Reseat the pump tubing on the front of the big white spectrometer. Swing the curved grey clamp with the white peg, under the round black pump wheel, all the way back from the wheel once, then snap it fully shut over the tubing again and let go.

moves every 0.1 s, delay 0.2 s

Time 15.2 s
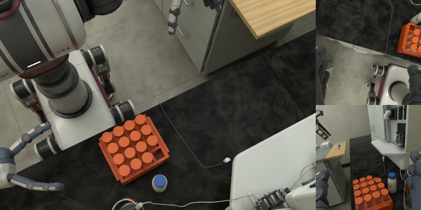C570 R436691286596507526526508404126t500425645i523574647m500574647r477574647e304661275 L524688384519590461422490438126t500576645i523426647m500426647r477426647e520695459

hold
Li500498499r500498499
Li500490495r500490495
Li500486493r500486493
Li500480489r500480489
Li500485491r500485491
Li500487491r500487491
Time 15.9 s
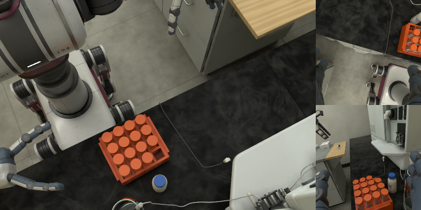C570 R436691286596507526526508404126t500425645i523574647m500574647r477574647e304661275 L524688384519590461422490438126t500576645i523415641m500426647r477415641e520695459

Li500491493r500491493
hold
Lt500499500m500501500
L501500496t500491500m500509500
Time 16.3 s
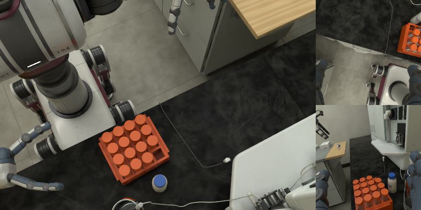C570 R436691286596507526526508404126t500425645i523574647m500574647r477574647e304661275 L524688384519590461422490438126t500576645i523399630m500426647r477399630e520695459

L503501489499500499500t500488500m500512500e501492502
L505501479498501498500t500489500m500511500e503487499
L507502470498501498500t500491499m500511499e510484493
L509502460497501497500t500493500m500511500
L512503453496501496500t500494500m500511500
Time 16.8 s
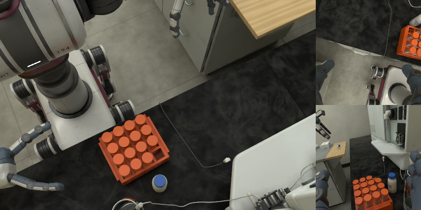C570 R436691286596507526526508404126t500425645i523574647m500574647r477574647e304661275 L526688379520589460422490438110t500565645i523398630m500438647r477398630e521692459

L513503449495501495500t500494500m500512500
L513504448495501495500t500493499m500512500
L513504448495501495500t500492499m500512500
L514504448494501495500t500492499m500512500
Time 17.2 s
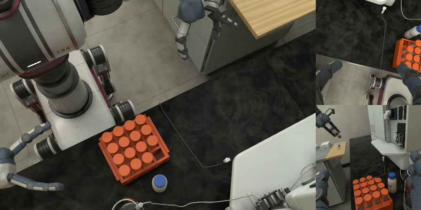C570 R436691286596507526526508404126t500425645i523574647m500574647r477574647e304661275 L530689360524587456420491440089t500558646i523398630m500451647r477398630e530684450

L515505448494501495500t500491500m500505500
L515505449494501495500t500491500m500505500
L515505449494501494500t500490500m500503500
L515506449494501494500t500491500
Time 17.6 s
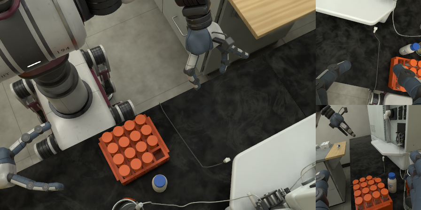C570 R436691286596507526525508404126t500425645i523574647m500574647r477574647e304661275 L536691338528582450419493442067t500549645i523398630m500464647r477398630e538678436

L516507449493502494500t500499500m500502500
L517508449493502494500t500491499i500501500m500516497r500501500
L518508450493501493500t500496500i500499499m500501500r500499499
L518509451493501493500t500495500
